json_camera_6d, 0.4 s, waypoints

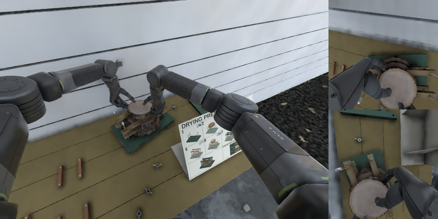R -77 -10 694, -67 37 65, 70 60 38, 54, tips 15 12 124, 24 82 126, 6 80 125, -10 40 66, -21 39 60. L -189 -32 709, 67 61 42, 70 -35 -62, 53, tips 15 -12 124, 24 -81 125, 7 -80 124, -10 -40 66, -21 -39 60. Base. Camera 685, 0 -68 -73
{"right": {"position": [-0.077, -0.010, 0.694], "rotation": [0.246, -0.708, 0.662, 0.704, 0.600, 0.380], "gripper": 0.054, "thumb": [0.015, 0.012, 0.124], "index": [0.024, 0.082, 0.126], "middle": [0.006, 0.080, 0.125], "ring": [-0.010, 0.040, 0.066], "little": [-0.021, 0.039, 0.060]}, "left": {"position": [-0.189, -0.032, 0.709], "rotation": [0.232, -0.717, 0.657, 0.701, -0.345, -0.624], "gripper": 0.053, "thumb": [0.015, -0.012, 0.124], "index": [0.024, -0.081, 0.125], "middle": [0.007, -0.080, 0.124], "ring": [-0.010, -0.040, 0.066], "little": [-0.021, -0.039, 0.060]}, "base": [0.000, 0.000, 0.000]}

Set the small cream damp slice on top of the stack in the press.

{"right": {"position": [-0.086, -0.010, 0.693], "rotation": [0.243, -0.709, 0.662, 0.687, 0.608, 0.399], "gripper": 0.040, "thumb": [0.015, 0.013, 0.124], "index": [0.024, 0.081, 0.126], "middle": [0.006, 0.059, 0.119], "ring": [-0.010, 0.040, 0.066], "little": [-0.021, 0.039, 0.059]}, "left": {"position": [-0.178, -0.029, 0.709], "rotation": [0.238, -0.717, 0.655, 0.683, -0.356, -0.638], "gripper": 0.039, "thumb": [0.015, -0.012, 0.124], "index": [0.023, -0.077, 0.126], "middle": [0.006, -0.066, 0.121], "ring": [-0.010, -0.040, 0.066], "little": [-0.021, -0.039, 0.058]}, "base": [0.000, 0.000, 0.000]}
